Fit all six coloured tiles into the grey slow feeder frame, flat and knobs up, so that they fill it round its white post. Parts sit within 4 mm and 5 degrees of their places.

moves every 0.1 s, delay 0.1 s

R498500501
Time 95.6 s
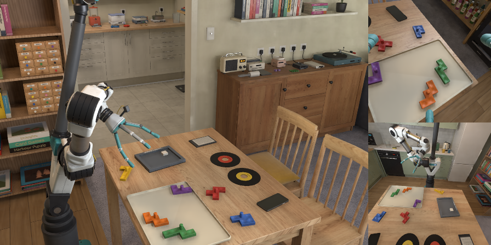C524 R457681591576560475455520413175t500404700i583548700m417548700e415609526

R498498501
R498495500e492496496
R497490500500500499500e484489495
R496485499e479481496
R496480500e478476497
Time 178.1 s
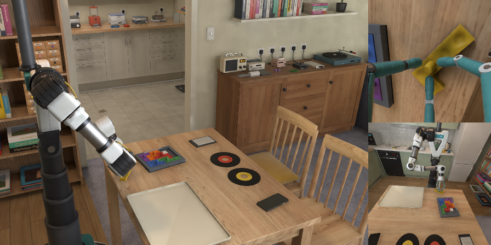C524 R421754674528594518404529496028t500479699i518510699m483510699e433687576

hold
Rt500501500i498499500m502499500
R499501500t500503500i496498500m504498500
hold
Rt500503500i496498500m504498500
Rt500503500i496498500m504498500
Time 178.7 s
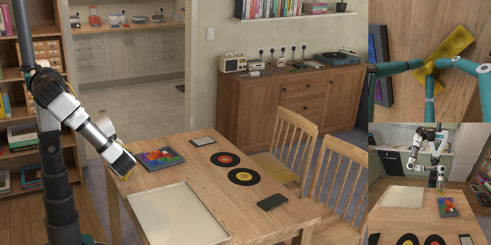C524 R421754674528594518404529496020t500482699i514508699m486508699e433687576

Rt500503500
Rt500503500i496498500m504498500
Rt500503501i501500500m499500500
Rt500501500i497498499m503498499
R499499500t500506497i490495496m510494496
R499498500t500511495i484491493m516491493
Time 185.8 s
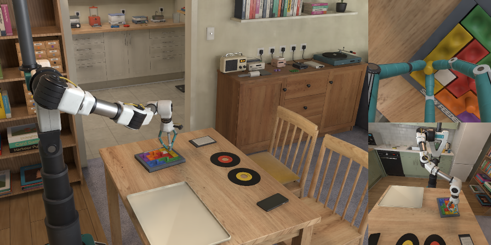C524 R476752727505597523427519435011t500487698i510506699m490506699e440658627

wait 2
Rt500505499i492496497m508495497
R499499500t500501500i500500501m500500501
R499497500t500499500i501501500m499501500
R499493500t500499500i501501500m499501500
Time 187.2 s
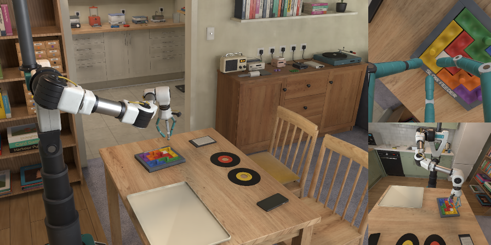C524 R474729723505597523427520435026t500480699i517510699m483510699e449653618

R487472483
R490480488
R494489494
R496495498
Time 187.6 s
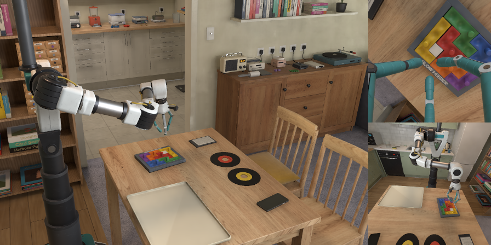C524 R470719718505597523427519435027t500480699i517510699m482510700e454651610

Ri501501501
hold
hold
hold
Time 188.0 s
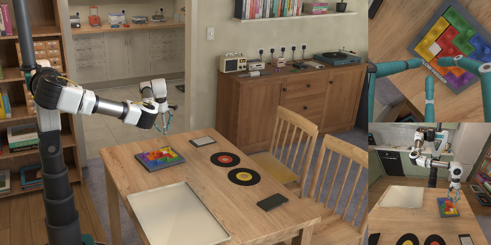C524 R470719717505597523427519435028t500480699i518511700m482510700e454650609

hold
hold
hold
hold
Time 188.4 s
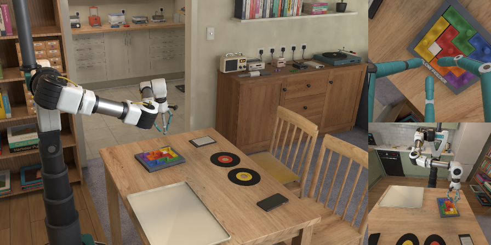C524 R470719717505597523427519435028t500480699i518511700m482510700e454650610

done
